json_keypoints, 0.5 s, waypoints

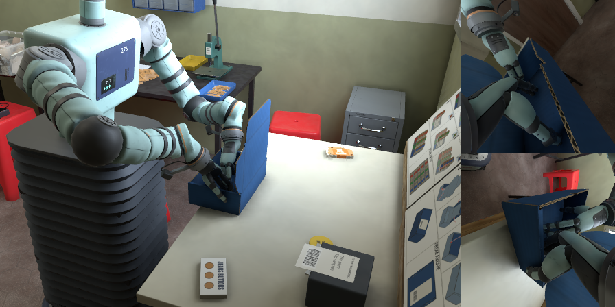R 467 -95 820, 66 -26 -70, 4 95 -32, 23, tips 12 21 103, 18 57 104, 3 56 103. L 434 27 792, 17 1 -99, -19 98 -3, 81, tips 13 12 102, 18 -89 104, 3 -89 105. Base. Camera 802 -1000 1462, -30 83 -47, 94 35 2
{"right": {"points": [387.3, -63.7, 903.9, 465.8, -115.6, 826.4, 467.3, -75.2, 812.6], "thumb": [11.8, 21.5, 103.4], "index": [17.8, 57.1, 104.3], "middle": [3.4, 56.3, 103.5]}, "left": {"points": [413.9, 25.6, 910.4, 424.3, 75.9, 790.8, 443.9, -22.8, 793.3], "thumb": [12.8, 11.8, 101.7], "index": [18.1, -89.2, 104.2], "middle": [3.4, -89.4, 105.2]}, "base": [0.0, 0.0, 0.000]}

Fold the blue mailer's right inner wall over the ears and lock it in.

{"right": {"points": [388.3, -68.0, 905.4, 467.1, -109.8, 824.5, 467.8, -90.1, 817.7], "thumb": [14.2, 51.0, 90.7], "index": [17.1, 35.0, 95.0], "middle": [3.4, 49.0, 100.6]}, "left": {"points": [414.8, 27.1, 898.5, 425.2, 73.0, 778.8, 442.9, -18.5, 781.5], "thumb": [16.7, 4.7, 103.1], "index": [17.1, -89.2, 104.2], "middle": [6.9, -83.3, 106.4]}, "base": [0.0, 0.2, 0.000]}
